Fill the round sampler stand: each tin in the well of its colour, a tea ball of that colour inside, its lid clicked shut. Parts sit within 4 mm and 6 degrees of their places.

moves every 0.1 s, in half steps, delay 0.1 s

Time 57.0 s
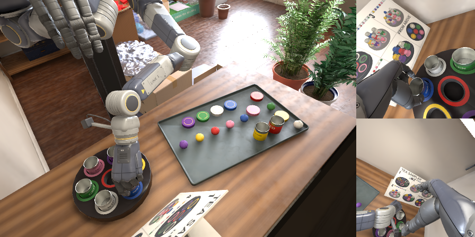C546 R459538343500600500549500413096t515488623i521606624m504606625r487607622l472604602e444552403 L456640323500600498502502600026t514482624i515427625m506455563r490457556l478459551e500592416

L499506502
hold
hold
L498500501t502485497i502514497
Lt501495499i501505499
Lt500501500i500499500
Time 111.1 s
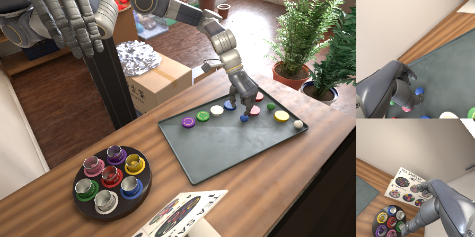C546 R459538343500600500549500413096t515488623i521606624m504606625r487607622l472604602e444552403 L550636389502600497440503580024t515480624i515426625m506457574r490459565l478461559e530599490

L512520505
hold
hold
L496498501
hold
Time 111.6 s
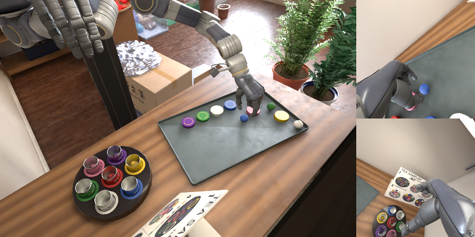C546 R459538343500600500548500413096t515488623i521606624m504606625r487607622l472604602e444552402 L555641391502600497438504578024t515480624i515426625m506457574r490459565l478461559e528601491

hold
L496498501
hold
L496498499
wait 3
L499510502502498499500
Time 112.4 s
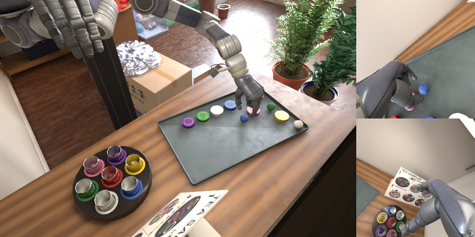C546 R459538343500600500548500413096t515488623i521606624m504606625r487607622l472604602e444552403 L555641391502600497438504578024t515480624i515426625m506457574r490459565l478461559e528601491

L499522502
L498526501
L498524499t500496500i500503500
L498518501500500500500t500495500i500504500
L498512501i500504500
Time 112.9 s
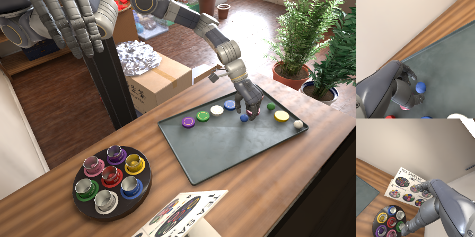C546 R459538343500600500548500413096t515488623i521606624m504606625r487607622l472604602e444552403 L555647391502600498437503578024t515480624i515426625m506457574r490459565l478461559e527604491

Lt500496500i500504500
Lt500497500i500504500
L496498501t500497500i500504500
Lt500496500i500504500
Lt500496500i499500500
